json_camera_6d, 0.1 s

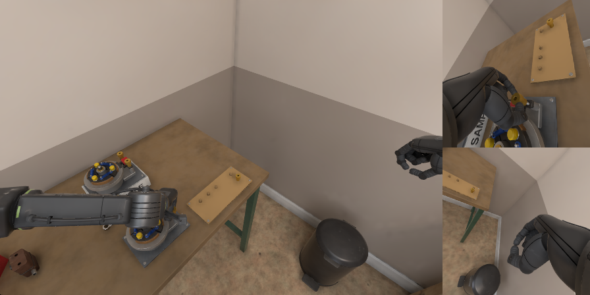R 416 53 457, 0 73 68, -34 -64 69, 0, tips 15 32 90, 16 47 92, 5 37 62, -8 34 55, -18 33 50. L -147 190 619, -4 73 69, -9 68 -73, 8, tips 15 -24 91, 15 -51 91, 6 -38 53, -9 -36 47, -18 -35 43. Base. Camera 642, 0 -73 -68
{"right": {"position": [0.416, 0.053, 0.457], "rotation": [-0.939, 0.238, -0.248, -0.344, -0.641, 0.686], "gripper": 0.000, "thumb": [0.015, 0.032, 0.090], "index": [0.016, 0.047, 0.092], "middle": [0.005, 0.037, 0.062], "ring": [-0.008, 0.034, 0.055], "little": [-0.018, 0.033, 0.050]}, "left": {"position": [-0.147, 0.190, 0.619], "rotation": [0.995, 0.090, -0.041, -0.092, 0.681, -0.727], "gripper": 0.008, "thumb": [0.015, -0.024, 0.091], "index": [0.015, -0.051, 0.091], "middle": [0.006, -0.038, 0.053], "ring": [-0.009, -0.036, 0.047], "little": [-0.018, -0.035, 0.043]}, "base": [0.000, 0.000, 0.000]}

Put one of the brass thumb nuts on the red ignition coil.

{"right": {"position": [0.415, 0.053, 0.457], "rotation": [-0.939, 0.238, -0.248, -0.344, -0.641, 0.686], "gripper": 0.000, "thumb": [0.014, 0.032, 0.091], "index": [0.016, 0.047, 0.092], "middle": [0.005, 0.037, 0.062], "ring": [-0.008, 0.034, 0.055], "little": [-0.018, 0.033, 0.050]}, "left": {"position": [-0.146, 0.195, 0.623], "rotation": [0.995, 0.090, -0.042, -0.093, 0.681, -0.726], "gripper": 0.000, "thumb": [0.015, -0.028, 0.088], "index": [0.016, -0.047, 0.089], "middle": [0.006, -0.038, 0.052], "ring": [-0.009, -0.036, 0.047], "little": [-0.018, -0.034, 0.044]}, "base": [0.000, 0.000, 0.000]}
